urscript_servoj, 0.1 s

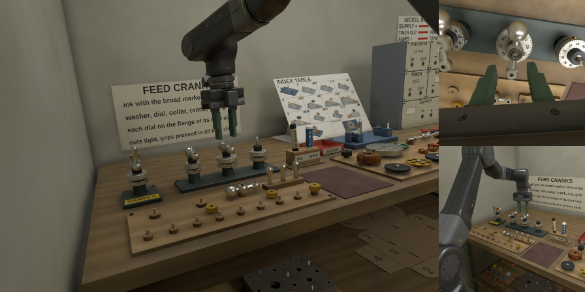R joints -19 53 49 0 78 5, 701 156 994, 0 0 -100, 25 -97 0, 37. Torso joints 466. Camera 19 415 1129, 92 -32 -22, -35 -93 -8
servoj([-0.3390, 0.9255, 0.8635, -0.0032, 1.3537, 0.0913])
rq_move(170)
set_torso([0.466])

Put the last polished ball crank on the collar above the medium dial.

servoj([-0.3519, 0.8881, 0.9382, -0.0040, 1.3172, -0.0613])
